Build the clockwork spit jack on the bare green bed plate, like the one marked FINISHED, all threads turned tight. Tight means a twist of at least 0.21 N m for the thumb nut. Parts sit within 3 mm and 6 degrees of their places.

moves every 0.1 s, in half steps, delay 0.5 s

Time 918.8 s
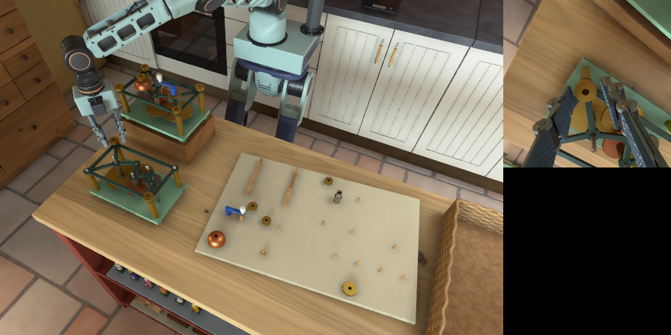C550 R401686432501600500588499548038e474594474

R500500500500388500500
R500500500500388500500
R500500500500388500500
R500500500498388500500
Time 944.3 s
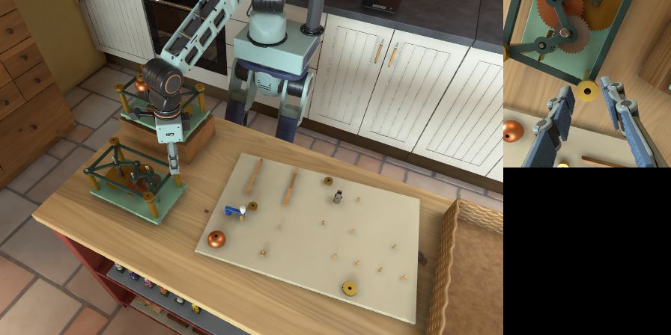C550 R449685408494600497458500591038e503577473

R500500500502386500500
R498500500502388500500
R498502502502390500500
R498502500500390502500e477506506
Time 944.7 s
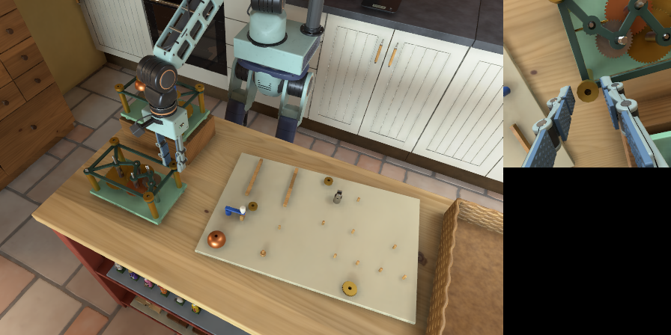C550 R449685408499600495404501528038e494575477

R500500500500390502500
R502498500502386502500
R498500500502386504500
R500502500500388504500
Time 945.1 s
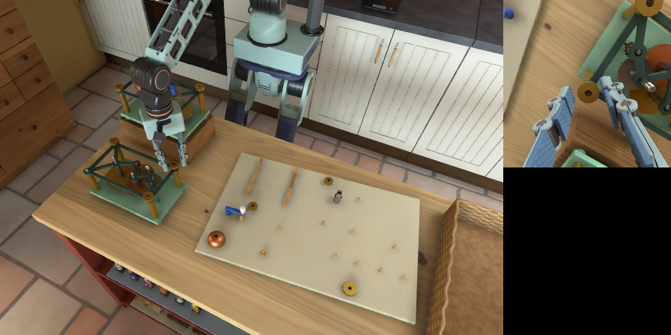C550 R449685408503600497417501444038e486576479

R502502500498386502500
R500500500500398502500
R498500500500438502500
R500500500500478500500
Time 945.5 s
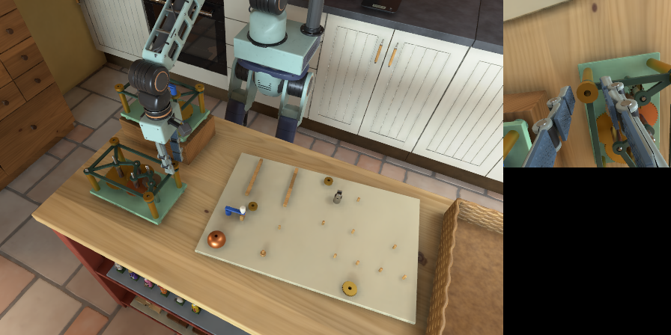C550 R449685408503600500476501403038e483577480

hold
hold
R500500500500504500477
R500500500500512500500
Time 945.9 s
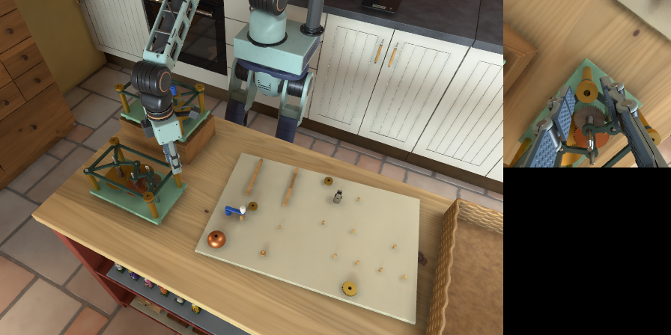C550 R449685408501600500555500416038e477578483

R500500500500548500500
R500500500500588500500
R502500500500608500500
R502500500500610500500e532496485
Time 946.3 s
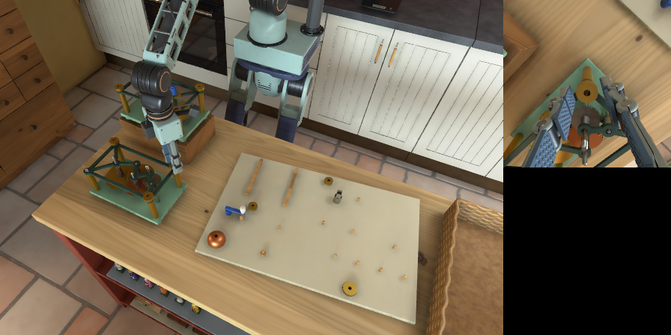C550 R449685408501600500555500417037e477578483

R502500498500614500500
R502500498500614500500
R502500498500612500500
R502500498500612500500
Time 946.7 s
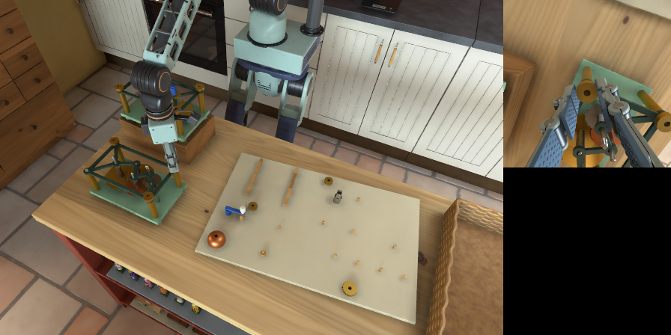C550 R449685408501600500502500400025e481577481

R502500498500614498500
R502500498500612498500
R502500498500616498500
R502500498500614498500
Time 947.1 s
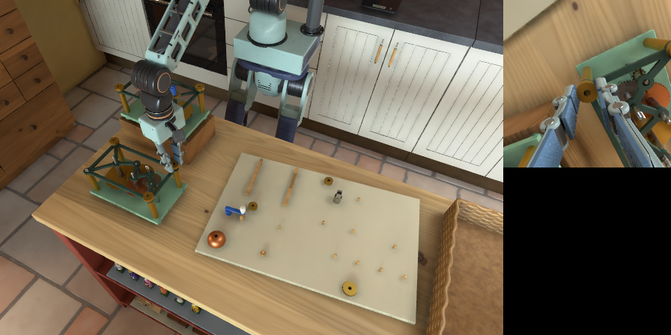C550 R449685408501600500425501434025e487577478

R502500498500614498500e530510483
R504500498500614498500
R504500498500612498500
R504500498500614498500
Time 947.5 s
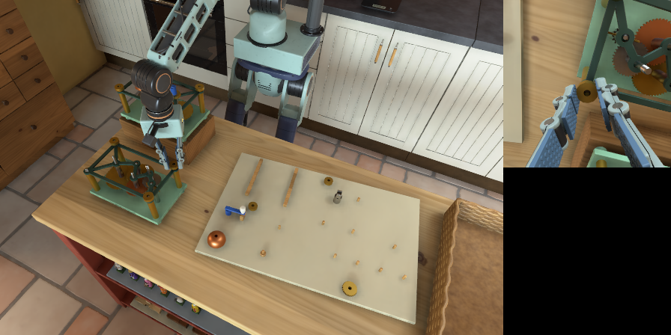C550 R449685408501600500401501515025e492578475

R504500498500614498500
R504500498500612498500
R504500498500612498500
R504500498500612498500
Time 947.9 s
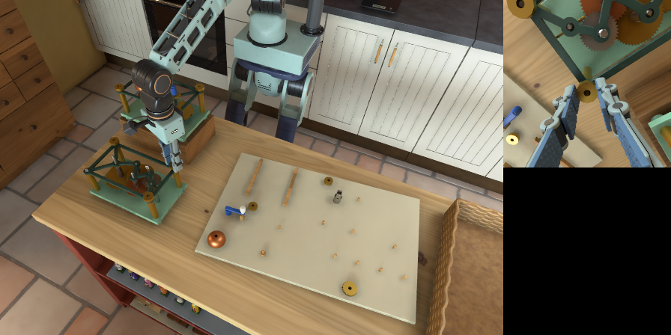C550 R448685408500600500447500585025e499580472

R504500498500612498500e524518485
R504500498500612498500
R504500498500612498500
R504500498500604498500
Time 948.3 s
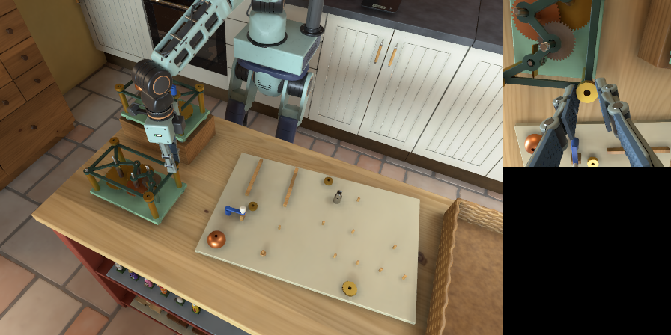C550 R448685408500600500532500595025e503583469

R504500498500564498500
R504500498500522498500
hold
hold
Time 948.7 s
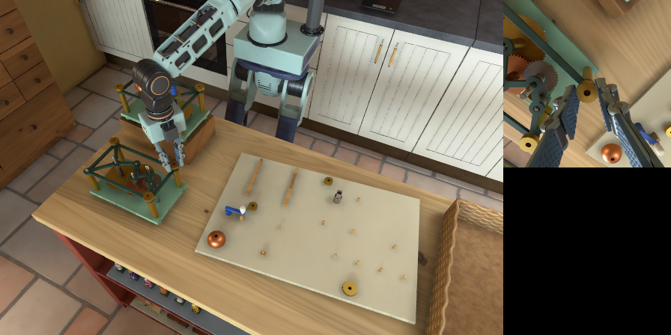C550 R448685408500600500588500547025e507585467

R504500498500490498513
R504500498500476498500
R504500498500440498500
R500500502500406500500
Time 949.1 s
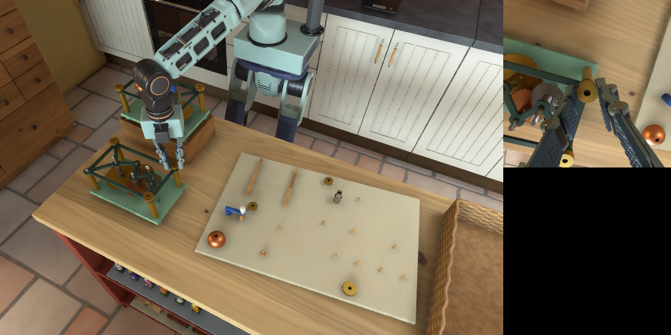C550 R448685408500600500600500509025e510587465

R498500502498390500500e483486510
R498500502498388500500
R500500500500388500500
R498498500500388500500
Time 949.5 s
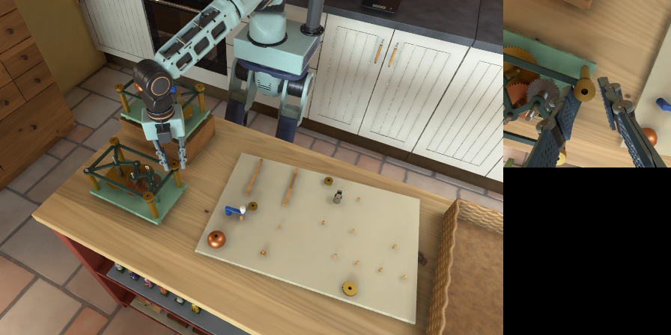C550 R449685408501600500597499523038e509587466

R500500500500388500500
R500500500498388500500
R500500500498386500500
R500500502500388500500
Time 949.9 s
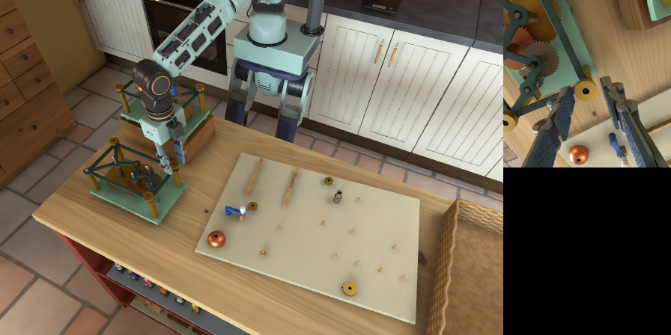C550 R449685408501600500549500587038e505584468

R500500500500388502500
R500500500498388500500e481492510
R498500502500388500500
R498500500500388500500
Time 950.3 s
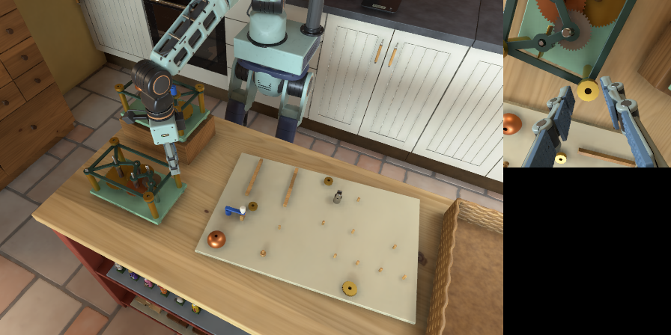C550 R449685408501600500465501594038e500581471

R500500498500388500500
R500500500500390500500
R500500500498390500500
R500500502498388500500
